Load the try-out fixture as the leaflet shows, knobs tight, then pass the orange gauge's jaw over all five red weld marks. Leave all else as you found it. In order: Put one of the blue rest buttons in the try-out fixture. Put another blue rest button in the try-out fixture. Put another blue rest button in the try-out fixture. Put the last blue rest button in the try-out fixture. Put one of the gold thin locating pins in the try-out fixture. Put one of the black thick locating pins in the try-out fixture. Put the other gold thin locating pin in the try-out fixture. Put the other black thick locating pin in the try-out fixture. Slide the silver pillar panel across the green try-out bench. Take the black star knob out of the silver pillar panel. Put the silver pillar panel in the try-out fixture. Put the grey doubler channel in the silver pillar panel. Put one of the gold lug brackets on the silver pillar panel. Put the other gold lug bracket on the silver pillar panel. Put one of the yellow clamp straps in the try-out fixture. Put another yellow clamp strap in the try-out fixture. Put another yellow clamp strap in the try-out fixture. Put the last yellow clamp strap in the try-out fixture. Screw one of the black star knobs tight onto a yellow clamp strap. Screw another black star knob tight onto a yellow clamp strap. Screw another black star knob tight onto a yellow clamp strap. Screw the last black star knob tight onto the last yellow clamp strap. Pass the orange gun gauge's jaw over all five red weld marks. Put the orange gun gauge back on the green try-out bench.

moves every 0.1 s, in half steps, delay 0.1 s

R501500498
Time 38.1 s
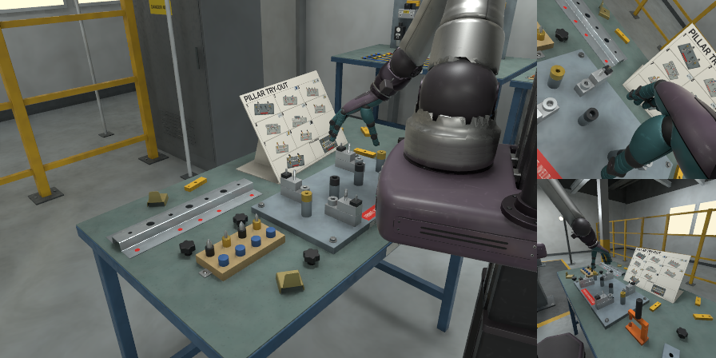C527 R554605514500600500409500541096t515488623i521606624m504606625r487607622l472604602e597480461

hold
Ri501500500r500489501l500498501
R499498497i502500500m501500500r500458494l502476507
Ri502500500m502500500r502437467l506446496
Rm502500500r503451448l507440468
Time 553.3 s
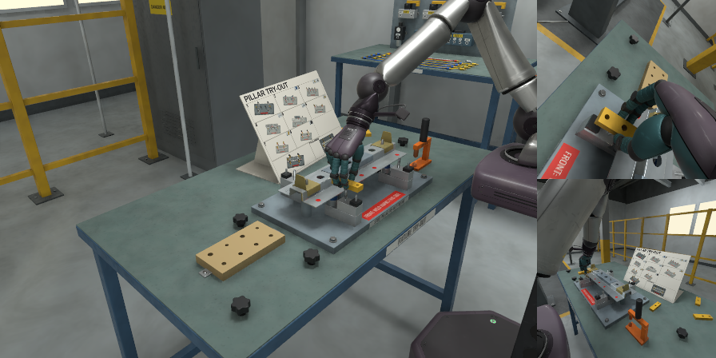C527 R545621483501600500430501429019t515530624i523564625m506564625r490543556l478542551e629525541

R501516498
R503520499
R502522501
R504522502502500501500
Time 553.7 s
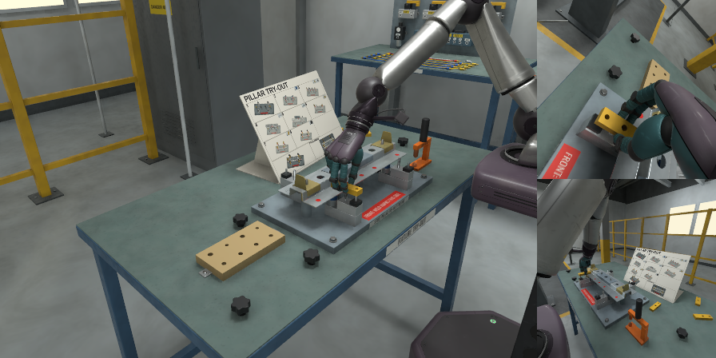C527 R545625483501600500430501429019t515530624i523564625m506564625r490543556l478542551e627526541

R503520499
R503518499
R503516499
R504512502
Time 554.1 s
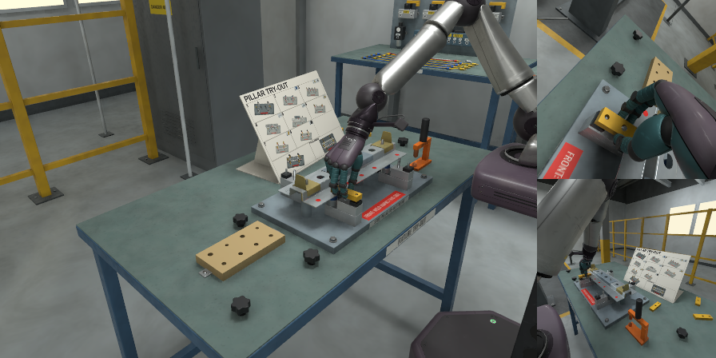C527 R545628483500600501430501429019t515530624i523564625m506564625r490543556l478542551e626527541

hold
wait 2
R503500499t501511497i499495499m500495498
R503492499t500501500i500500501m500499500
R504472502t500498500i500502500m500502500
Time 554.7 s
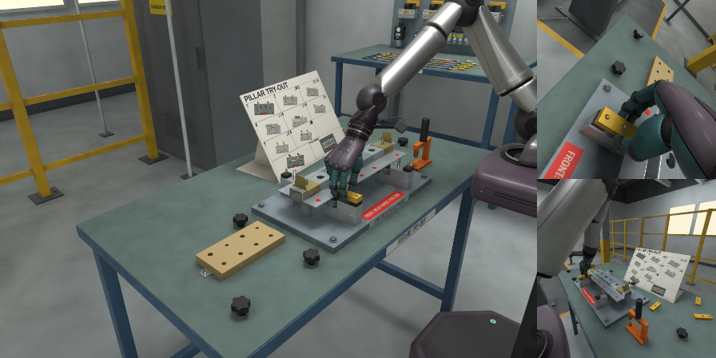C527 R545629483500600501430501429020t515529624i523564626m506564626r490543556l478542551e625527541

R506450506500502500500t500496500i500504500m500504500
R509430516500504500500t500493499i500507499m500508499r500499502l500499501
R515422531500508500500t500494500r501497503l501497503
R522426551500512500500m500504500r500499505l500499504
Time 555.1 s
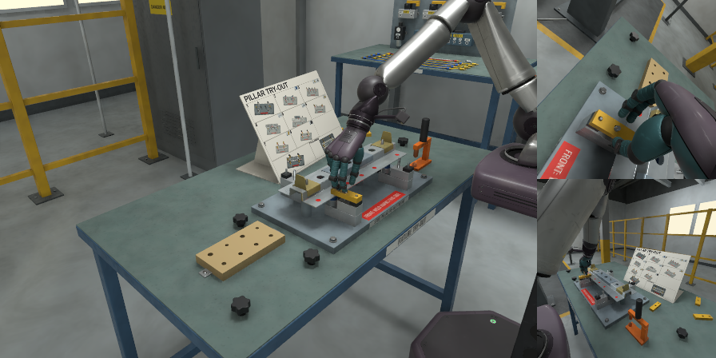C527 R545620485500600501429501430033t515523624i523571625m506571625r490541557l478541552e631524541

R530436569500514500500t500495500i500505500m500505500r500499504l500499503
R538450592500520500500t500484500i500516500m500516500l500501504
R547464610500522500500t500473500i500527500m500525500r500500502l501499504
R554478630500528500500t500476500i500524500m500524500r500500502l501499504
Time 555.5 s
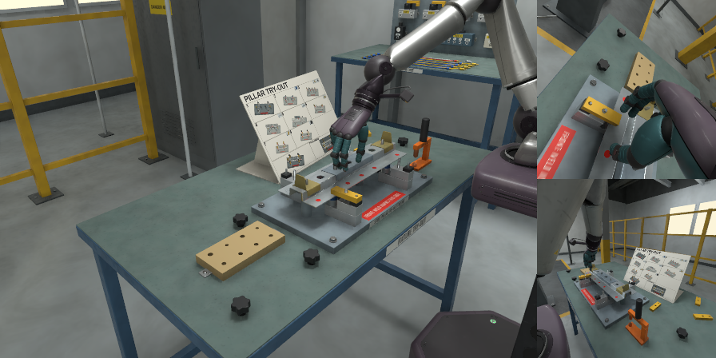C527 R550611498500600501422500437066t515506625i524588626m506588625r490541562l478540557e644519543

R560488645498532499500m500514500r500500502
R565496657498534499500t500495499r500500502
R568500663500536500500r500500502
R569502666501536498500r500500502
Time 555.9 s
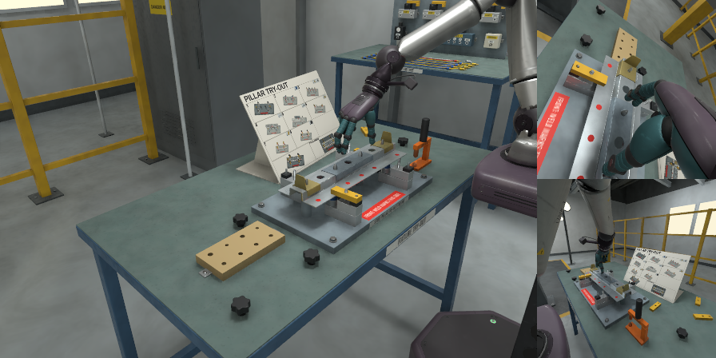C527 R559610522500600500412500452094t515492624i524602625m506602625r490541565l479539559e659516545

R569502666501536498500
R569502666501536498500
R569502666500536500500
R569502666500536500500
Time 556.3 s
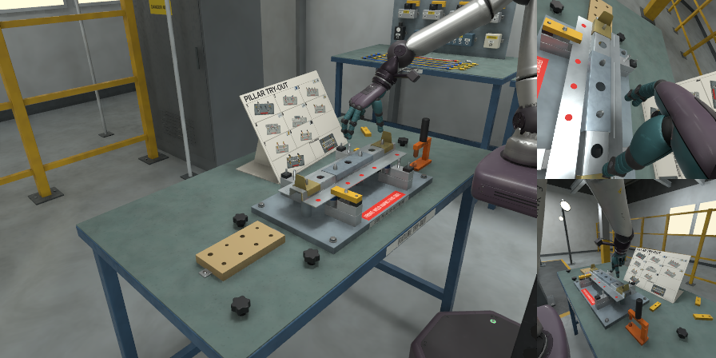C527 R569610548501600500405500470095t515492624i524602625m506602625r490541566l479539560e671516547

R569502666502536501500
R568502667500536500500
R565502668501536498500
R558502669501536498500
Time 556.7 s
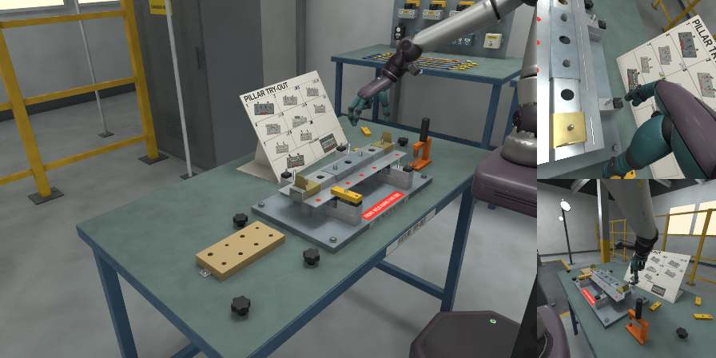C527 R579611574500600499401500490095t515492624i524602625m506602625r490541566l479539560e678518550

R550502667503536499500
R540502664502536501500
R530502658502534501500
R517502651500532500500
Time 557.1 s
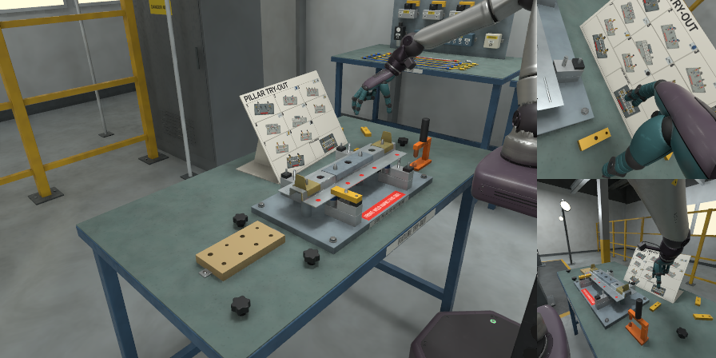C527 R586611601500600500400500509095t515492624i524602625m506602625r490541566l479539560e679522556

R507502645500530500500
R495502639503530499500
R481502634503528499500
R467502626503528499500
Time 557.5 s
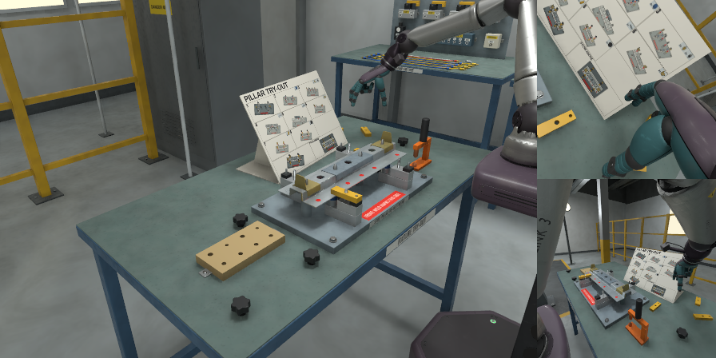C527 R586612623500600499403500525095t515492624i524602625m506602625r490541566l479539560e674528564

R454502621502526501500
R443504617502524501500
R433508614502522501500
R430520607502522501500
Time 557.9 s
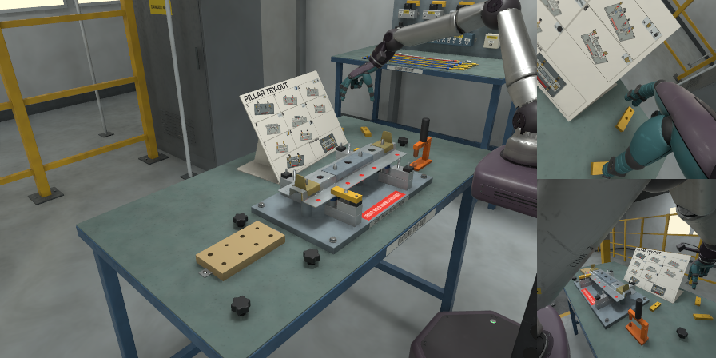C527 R577613643500600499407500538095t515492624i524602625m506602625r490541566l479539560e662537573

R432532599502520501500
R439548585502518501500
R448562574502516501500
R458580559503512499500
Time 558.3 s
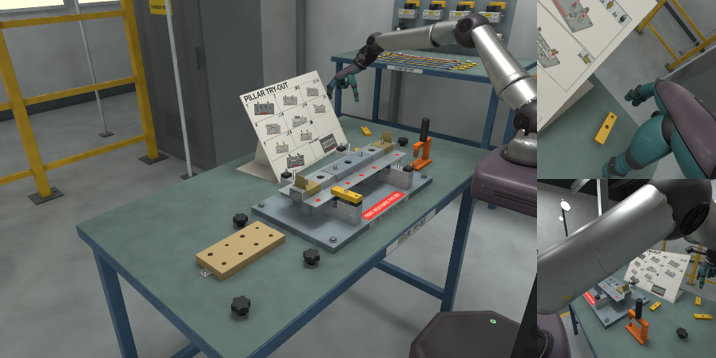C527 R567619658500600499412500547095t515492624i524602625m506602625r490541566l479539560e648552580

R468594546503510499500
R479598530
R488594518502504501500
R495566509
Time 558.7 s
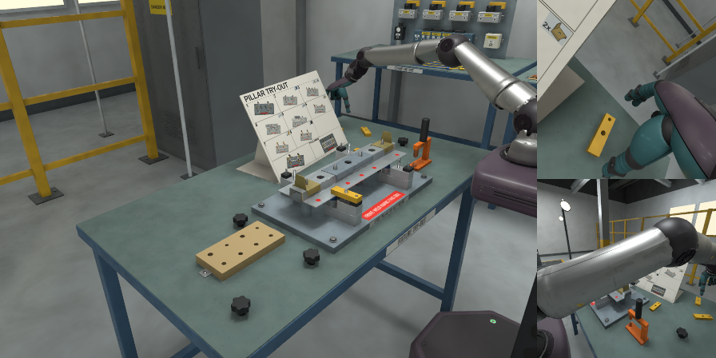C527 R563634664501600500414501551095t515492624i524602625m506602625r490541566l479539560e641565584

hold
hold
hold
R502500496
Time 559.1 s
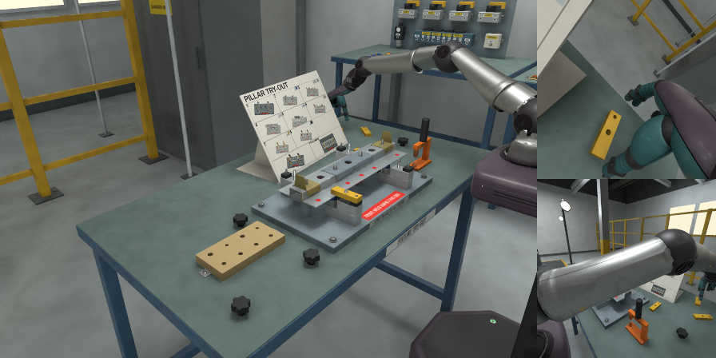C527 R563639665500600500414500551095t515492624i524602625m506602625r490541566l479539560e641568585

hold
hold
R499520497500502500500
R499542497
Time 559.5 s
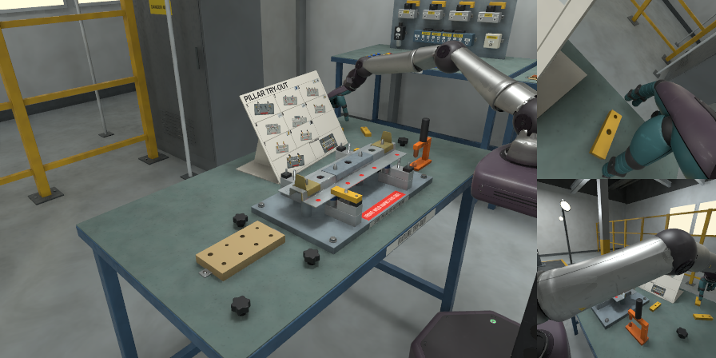C527 R563640665500600500414500551095t515492624i524602625m506602625r490541566l479539560e641568585

R497560496
R499562497500502500500t500506500i500495500m500495500
R499546497
R502530496t500506500i500495500m500495500
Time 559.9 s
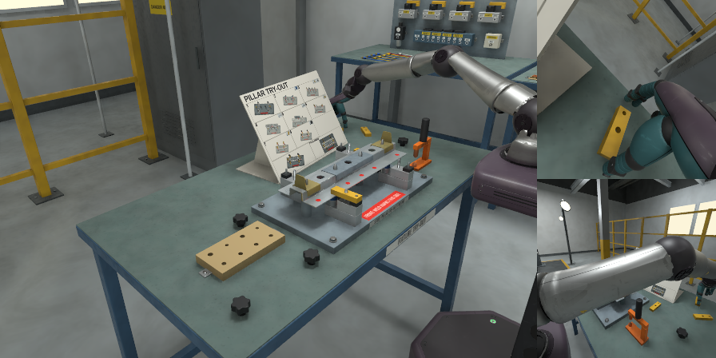C527 R562648664500600500415500552086t515497624i523597626m506598625r490541566l479539560e640572586

Rt500506500i500495500m500495500
Rt500506500i500495500m500495500
Rt500506500i500495500m500495500
Rt500502500i501500500m500500499
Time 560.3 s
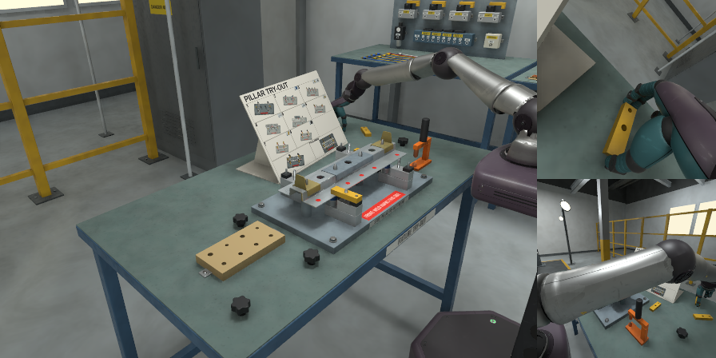C527 R562650664500600500415500552078t515501624i524593625m506593625r490541566l479539560e640573586

Rt500510501i500496501m500496500r500500499l500500499
Rt501519501i499492501m500492500r500500497l501500497
Rt501525500i499488501m500489500
Rt501524499m500489499r500500497l501501497
Rr500500497l501500497
Rl500500498
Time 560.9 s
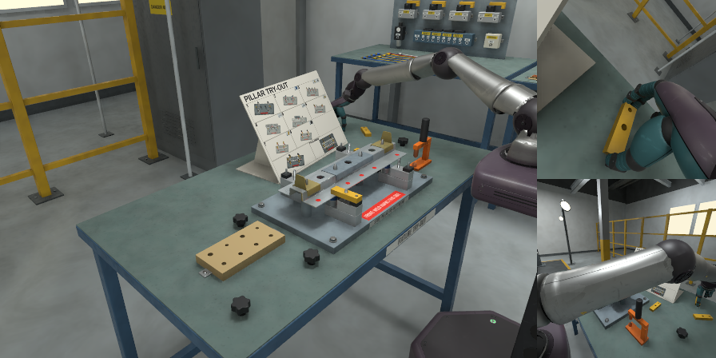C527 R562650664500600500415500552075t515503625i524593626m507593625r490540562l479539556e640573586

Rr500500497l500500498
hold
R499498497r500501497l500501498
R497498496
hold
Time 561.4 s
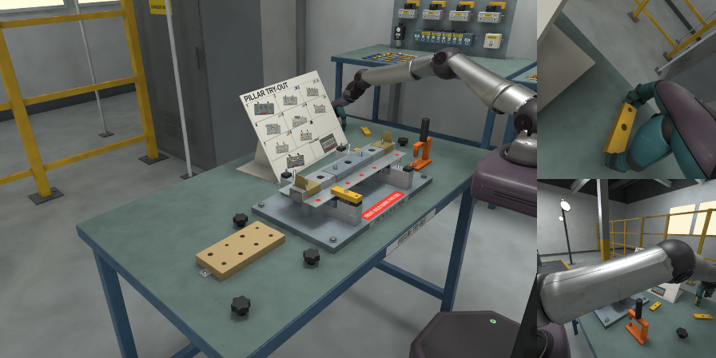C527 R562650664500600500415500552075t515503625i524593626m507593625r490541558l479540553e640573586

Rr500501499l500501499
hold
hold
R502468496r499501499l500501499
R504438493
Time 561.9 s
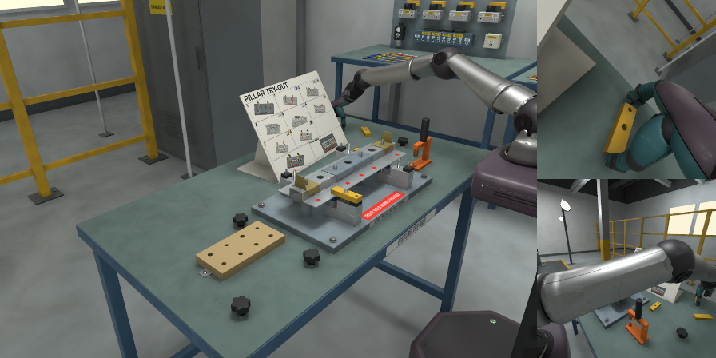C527 R562650664500600500415500552075t515503625i524593626m507593625r490542557l478541552e640572586

R508406486
R513390475e528424483
R520394459500502500500
R527402446
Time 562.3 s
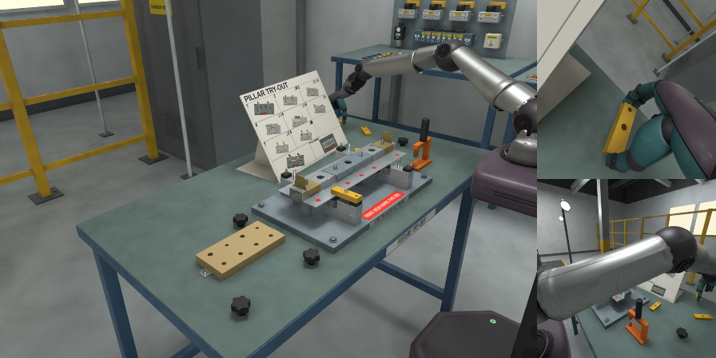C527 R563637662500600500415500552075t515503625i524593626m507593625r490543556l478542551e644561583

R533420431
R537434420499504502500
R545452406
R550464393497504501500
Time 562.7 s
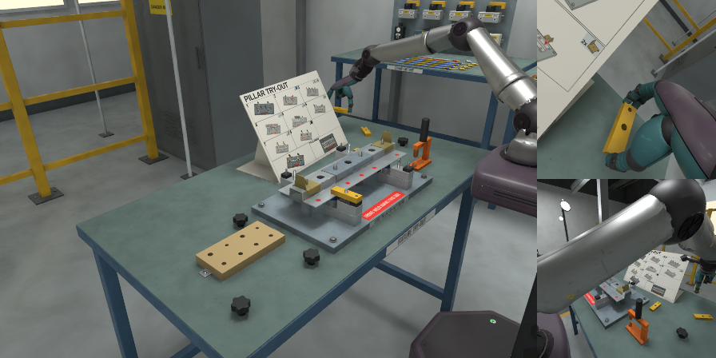C527 R568625652500600500416499554075t515503625i524593626m507593625r490543556l478542551e652544576

R548476383498504499500
R544484378498504499500
R531490373498504499500
R519492371498506499500
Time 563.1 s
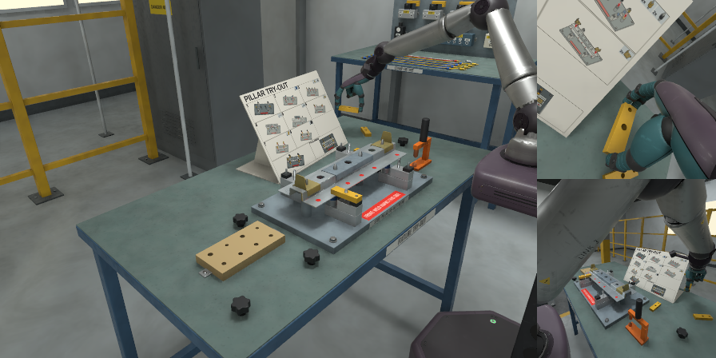C527 R575621634499600500417499556075t515503625i524593626m507593625r490543556l478542551e658529565

R502492364498506499500
R486490360500506500500
R468490355500506500500
R455488354500506500500
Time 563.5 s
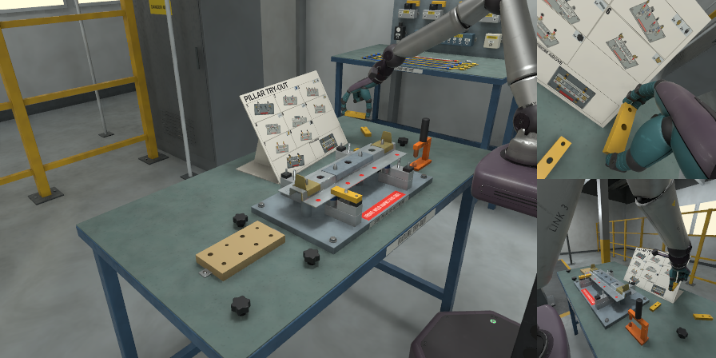C527 R575620613499600500419500558075t515503625i524593626m507593625r490543556l478542551e656519550

R441488351498506499500
R429488351498508499500
R420488351497508501500
R410488352499508502500
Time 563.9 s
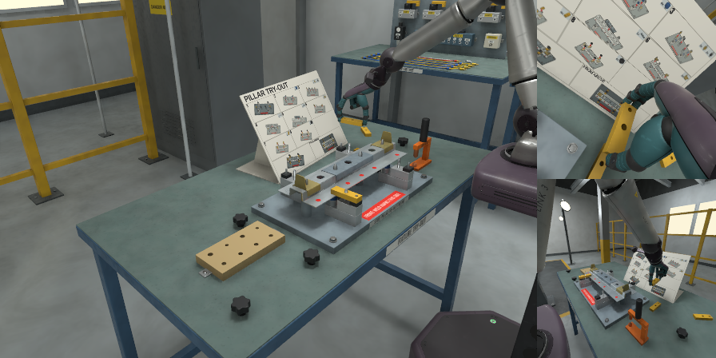C527 R566619590500600499421500561075t515503625i524593626m507593625r490543556l478542551e647514534

R406486352499508502500
R400486354500508500500
R398486353500508500500
R397486355500506500500
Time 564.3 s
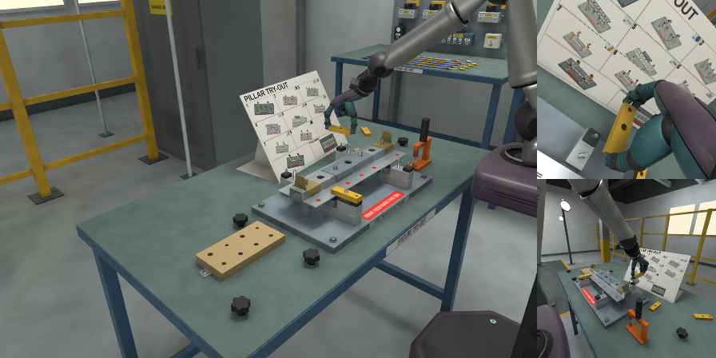C527 R551617567499600499424500565075t515503625i524593626m507593625r490543556l478542551e637514518

R397488355500506500500e445520431
R399488355499506502500e444526435
R399490355499508502500e442532439
R399492355499508502500
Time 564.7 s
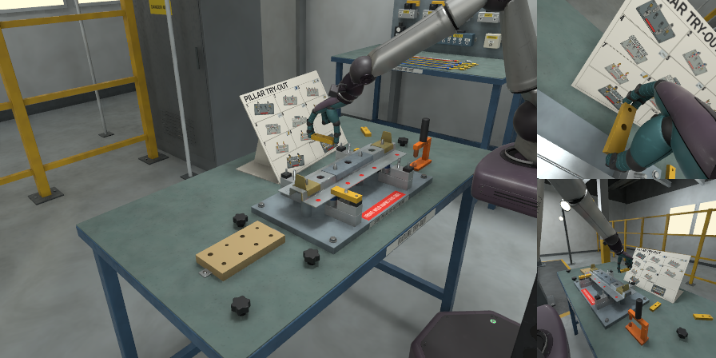C527 R534616544499600498426501568075t515503625i524593626m507593625r490543556l478542551e628517507

R402498359499508502500
R409508368499506502500
R426522391499506502500
R447534418t502522499
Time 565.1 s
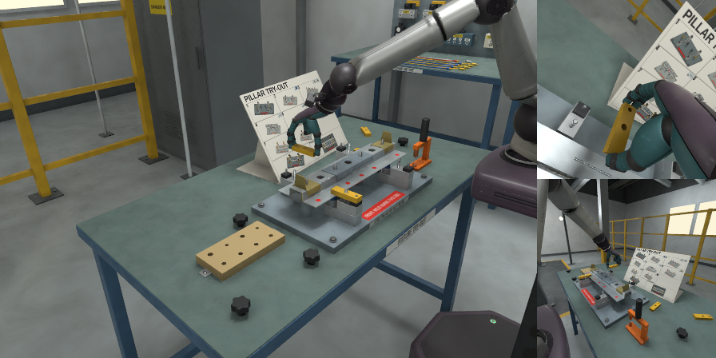C527 R518616522499600498429501571075t515503625i524593626m507593625r490543556l478542551e618524498

R470530451
hold
hold
hold
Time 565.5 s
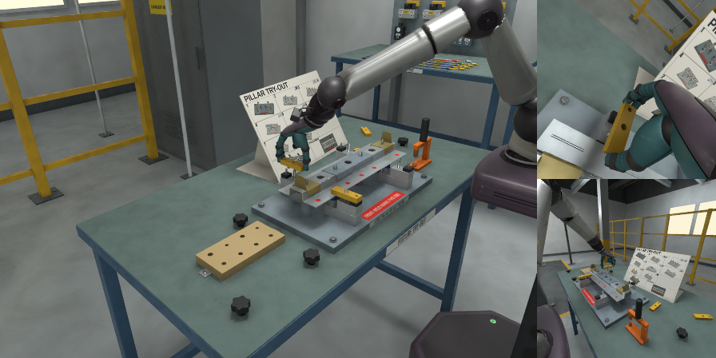C527 R513621514499600498430500572075t516503625i524593626m507593625r490543556l478542551e614528495

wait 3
R504496502
R505496503
hold
hold
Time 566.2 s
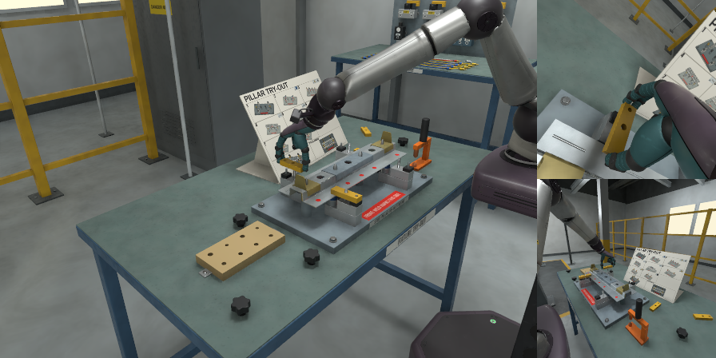C527 R513621514498600498430500571075t516503625i524593626m507593625r490543556l478542551e614528495

hold
hold
R506500501504500497500
R507502499505498496500
R507510499
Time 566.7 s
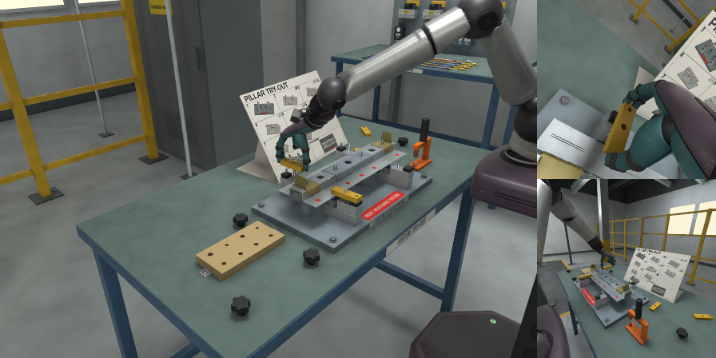C527 R514621515499600499430500571075t516503625i524593626m507593625r490543556l478542551e614528495

R504514500
R504520500t500522499m500489500
R504520500502500501500
R504522500
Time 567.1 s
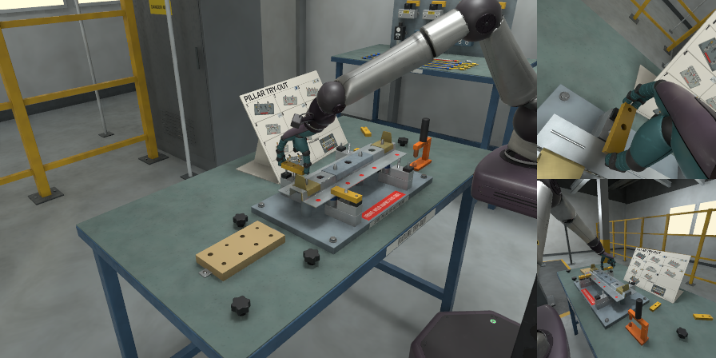C527 R514624515500600500429500571075t515503625i524593626m507593626r490543556l478542551e613529494

R503522499
R503520499
R502516501
R504510502
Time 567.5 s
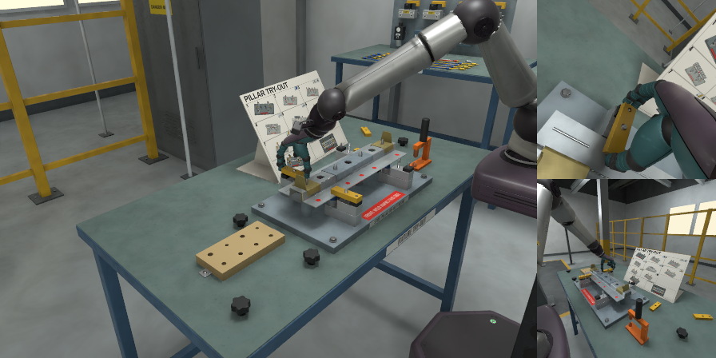C527 R514628515500600501429500571075t515503625i524593626m507593626r490543556l478542551e612531493

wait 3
R503500499t500511500i499494500m500494500
R504492500t500501500i499500500m500499500
R505472503t500498500i500502500m500502500
R508450507t500496500i500504500m500504500
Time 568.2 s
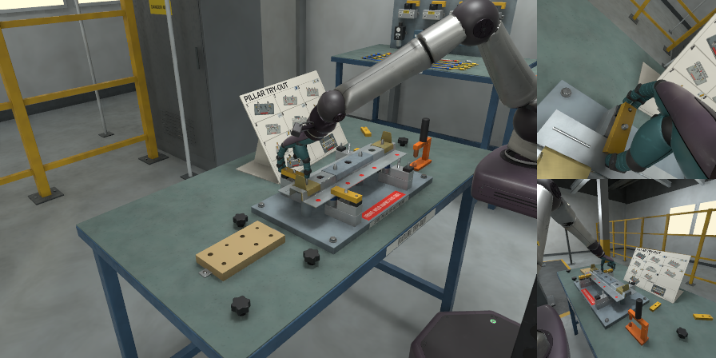C527 R514628515500600501430500571077t515502624i523594625m507594626r490543556l478542551e612531493

R513432518500498500500t500496500m500505500
R521428532500494500500t500496500m500503500r500499502l500499501
R533438552500490500500t500497500r500500504l501498503
R546450571500488500500t500507500i500494500m499495500r500498510l501497509
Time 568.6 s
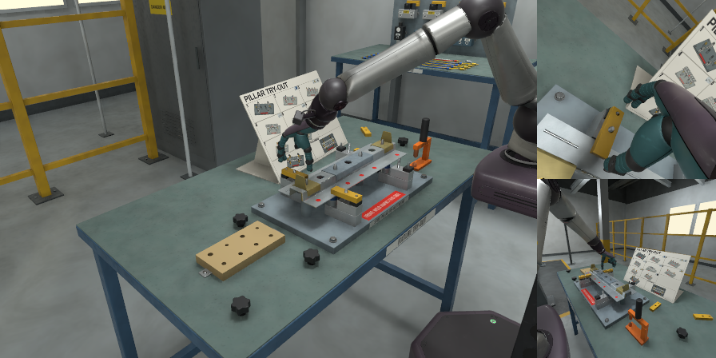C527 R516619518500600501428500570086t515497624i524597625m507598626r490542557l478541552e617525497

R558466594500484500500t500512500i500488500m499489500
R567482610500480500500t500512500i500489500m500489500
R578498628500478500500t500511500i500489500m500489500
R587510641500476500500t500511500i500489500m500488500
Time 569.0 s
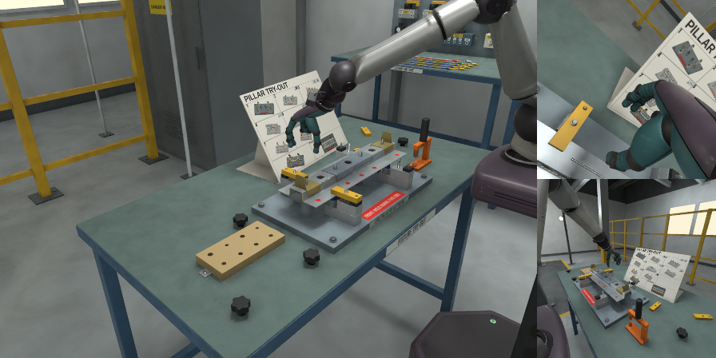C527 R524614532500600501422500563063t515508624i524585626m506587626r490540566l479539560e625519506

R593520650500474500500t500510500i500489500m500488500
R596526653500474500500t500502500i500499500m500498499r500500499l500500499
R594526652500474500500t500509498i500495499m500495498r500500498l500501498
R593528650500474500500t500499500i500498500m500498500r501500500l501500500e560502624
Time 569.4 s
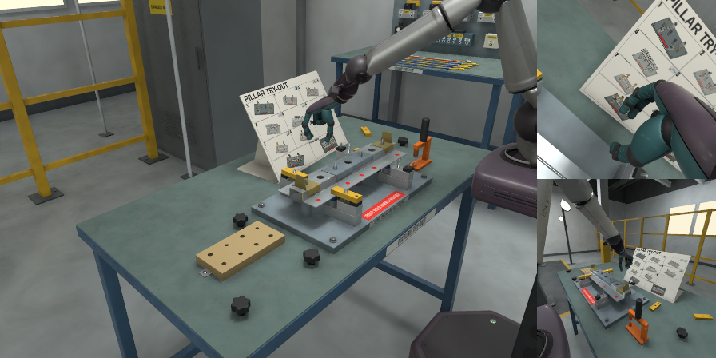C527 R538617556501600501414500552044t515517625i524576626m506577625r490540566l478539559e634516523

R591526650499474502500t500507499i500494499m500494499r500500499l501500499e561510622
R591526650499474502500t500499501i500500501m500499501r500500501l500500501e568520626
R592528653500474500500t500505500i500498500m500498500e577532634
R593526654500474500500t500498500i500502500m500501500l500500501
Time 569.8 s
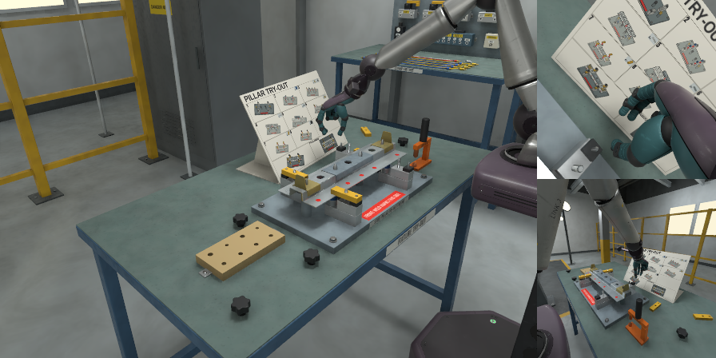C527 R551622579501600500408501539036t515522624i524572626m506573625r490540565l479539559e643519542

R597528656500474500500t500498500m500501500
R598528659499474502500
R598528659501472503500
R596528658501472503500
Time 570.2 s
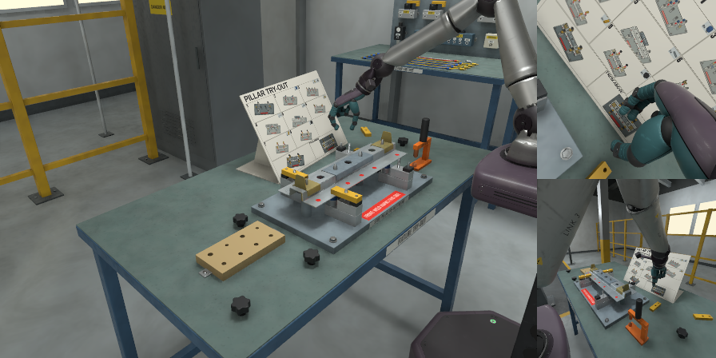C527 R565627603501600500403501526038t515521624i524573625m506573625r490540566l479539560e658528563

R597530656502472501500
R595530655500474500500
R596532653500474500500
R594534652500474500500
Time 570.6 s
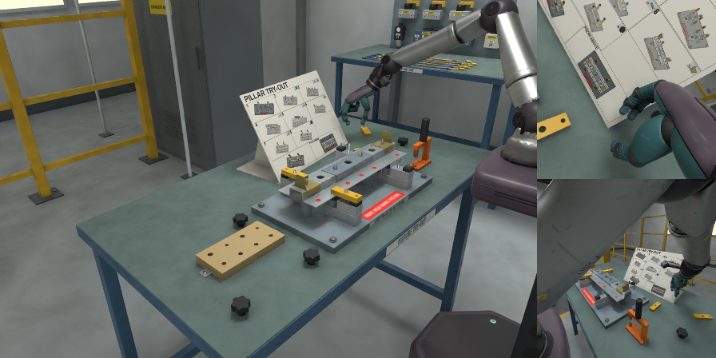C527 R580631628500600500401500511038t515520624i524573625m506573625r490540566l479539560e669543578

R585536636500476500500
R573536613500480500500
R549528573
R527516538
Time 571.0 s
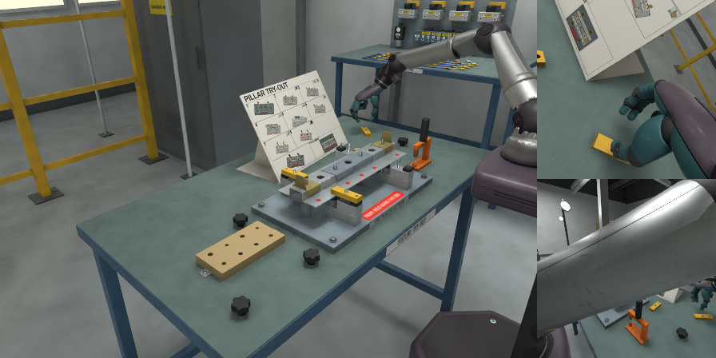C527 R592637650500600500400500498038t515520624i524573625m506573625r490540566l479539560e671560587

hold
hold
hold
hold
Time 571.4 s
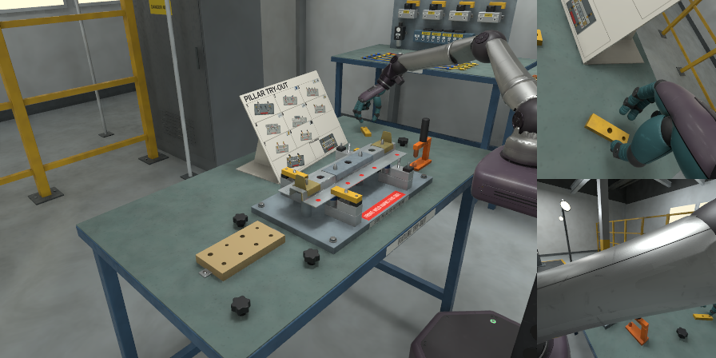C527 R595639653500600500400500497038t515520624i524573625m506573625r490540566l479539560e670561588

hold
hold
R497496496
hold
hold
R499498497
R499498497
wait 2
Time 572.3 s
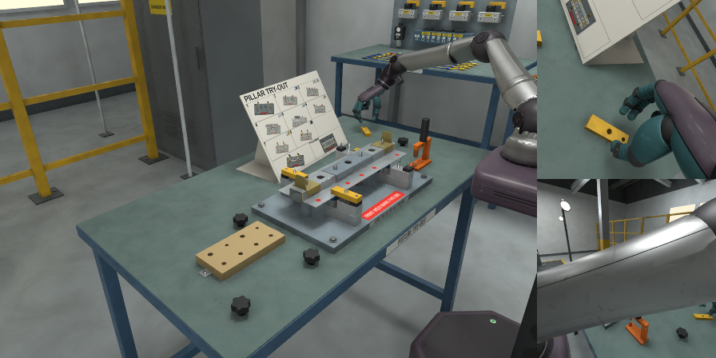C527 R594638653500600500400500497038t515520624i524573625m506573625r490540566l479539560e670561588

R499522497500498500500
R497544496
R497562496
R497562496t500505500i500496500m500495500
R499548497
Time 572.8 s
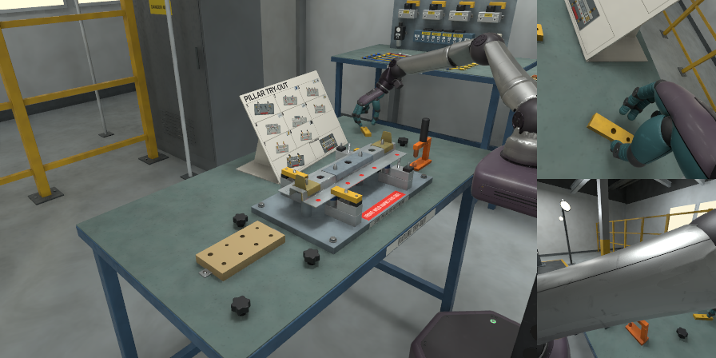C527 R594645653500600500400500496038t515520624i524573625m506573625r490540566l479539560e670565590

R499530497i500496500m500495500
Rt500504500i500496500m500495500
R501504498i500496500m500495500
Rt500504500i500496500m500495500
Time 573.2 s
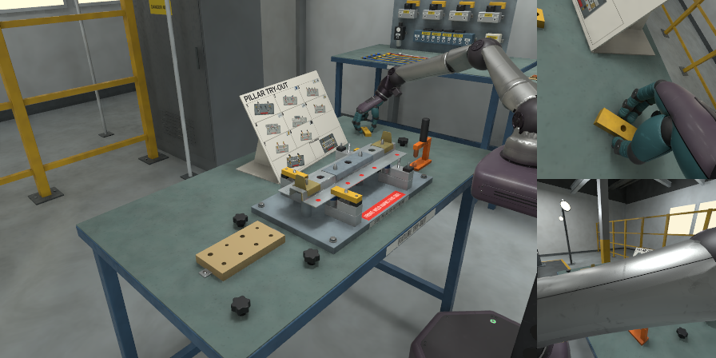C527 R593650653500600500400500496025t515526624i524568625m506566625r490540566l479539560e669567590

Rt500504500i500496500m500495500
Rt500499500i500496500m500501500
Ri500495500m500501500
Rt500508498i500498499m500495498r500500499l500500499
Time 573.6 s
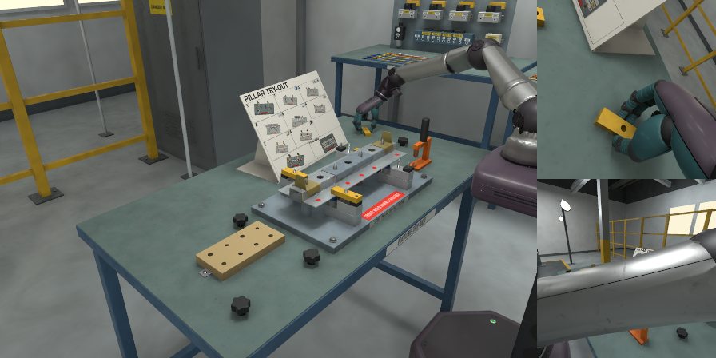C527 R594650653500600500400500496023t515526625i524563626m506565626r490540566l479539560e669567590

Rt501518495i499495498m500491497r500500497l501500497
Rt502524493i498492497m499489496
Rt502522493r500500497l501501497
R499494497i499491497m499489496r500500497l501500497
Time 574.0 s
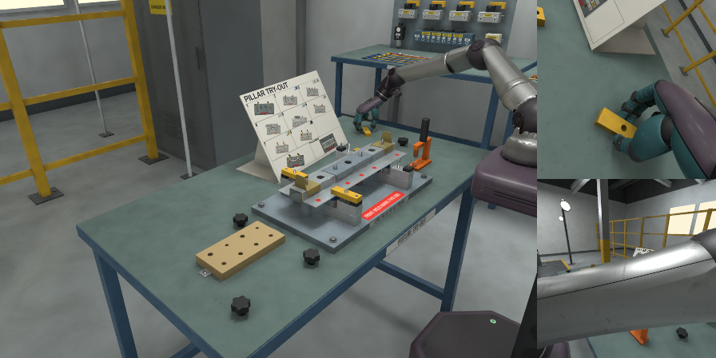C527 R594650653500600500400500496019t515530624i523563625m506563625r490540563l479539557e669567590

R501476494502504501500l500500498
R504450489502512501500r500500497l500500498
R513424477502530501500
R519404465500550500500r500501497l500501498
